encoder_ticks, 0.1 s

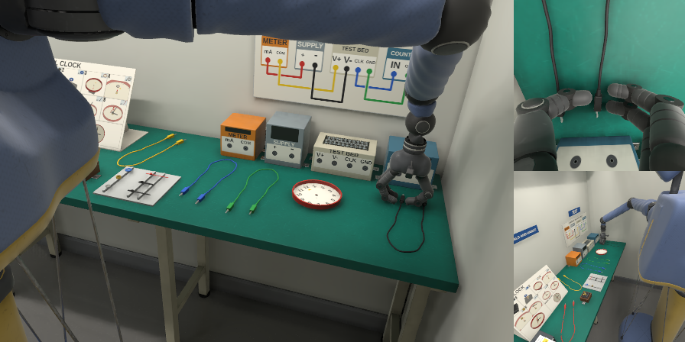R joints 89 74 -122 73 -55 8 15, 636 -851 2, 4 -1 -100, 22 98 0, 22, tips 0 -23 158, 15 22 160, -15 22 160. Torso joints 802. Base. Camera -487 -603 660, 87 15 -47, 19 -98 4
3058,2888,658,2874,1419,2141,2213,22,0,-23,158,15,22,160,-15,22,160,802,0,0,2048

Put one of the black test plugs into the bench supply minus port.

3056,2887,658,2872,1422,2141,2212,18,0,-19,158,15,19,161,-15,18,160,802,0,0,2048
